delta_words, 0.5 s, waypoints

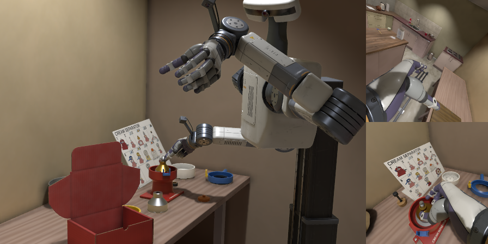R -51 548 2186, -72 69 2, 2 -1 100, 23, tips 14 20 124, 15 74 126, 7 43 72, -10 41 61, -22 40 56. L -19 97 1116, -84 46 -29, -33 -1 94, 96, tips 15 12 123, 21 -106 124, 4 -106 125, -13 -107 122, -28 -104 102. Base. Camera 723, 1 18 98, 100 -3 0

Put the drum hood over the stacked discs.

R right 3 up 26 near 79 ccw 10 open 15t501490500i500510500m500500502r500500503l500500502 L right 0 B500500500
